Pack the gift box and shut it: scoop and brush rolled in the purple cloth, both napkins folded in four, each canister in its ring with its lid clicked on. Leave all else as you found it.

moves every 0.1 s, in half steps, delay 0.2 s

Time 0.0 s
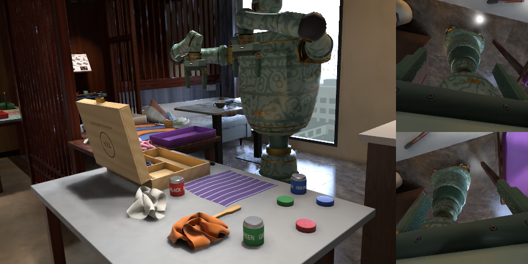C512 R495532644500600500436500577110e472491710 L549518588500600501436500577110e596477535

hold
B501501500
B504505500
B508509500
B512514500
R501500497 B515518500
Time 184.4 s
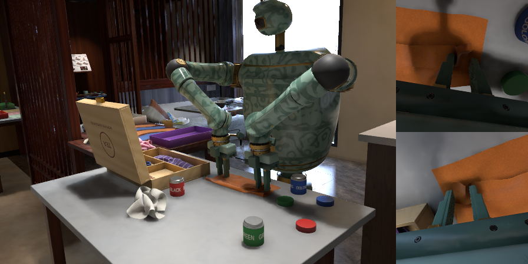C512 R519608549504600506563502423026e479508587 L551608513506600503563498422026e586511467

R497488499497514499503 L499488498504516503503
R495484498496524500500 L497484495504524503503
R491482495497532499500 L495482494503530505500
R490486493500536500500 L495486494503534505500e516494492
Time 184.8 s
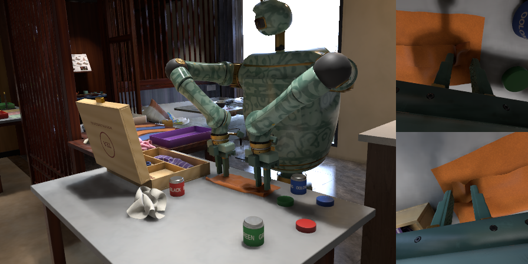C512 R518607549505600504557501418029e478508589 L551606512505600504557500418029e587510466

R490492493500536500500 L495490494502534504500e514508493
R490494493501536502500 L497496493503534501500
R489496494501536502500 L494496492501534502500
R490498493503536501500 L495496494501534502500
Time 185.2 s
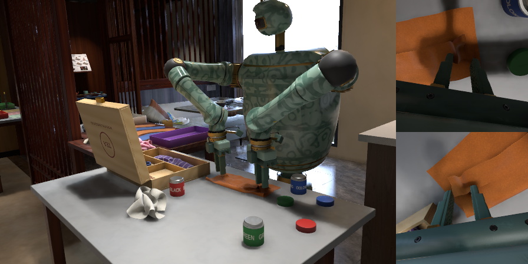C512 R516604547505600502534500406029e476507592 L550604511503600505535503406029e590509465

R489496492503536501500 L495496494501534502500
R489496492503536501500 L497498493501534502500e504502498
R489498492501534502500 L497498493501532502500e505510497
R489498492501536502500 L497498493500532500500e502506499
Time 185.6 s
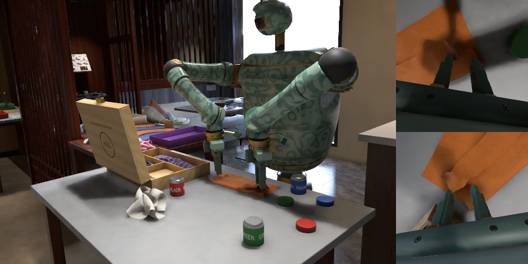C512 R514604546505600503507502400029e475508593 L548603509503600505509505401029e590507465

R490496493503536501500 L495496494501534502500
R489498494502536499500 L495498494501534502500
R490498493500536500500e500500500 L495498494501534502500
R490500493501534502500e501500497 L495500494500534500500
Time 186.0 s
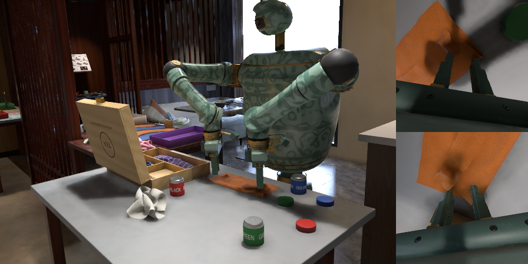C512 R512603544505600503483503401029e475509593 L548603508503600505487505401029e591508465

R490500493503534501500 L495500494500534500500e498502501
R490502493503536501500 L495502494501534502500e502512499
R490504493504536503500 L496504495501534502500e503510496
R492508493504536503500 L495506494500536500500
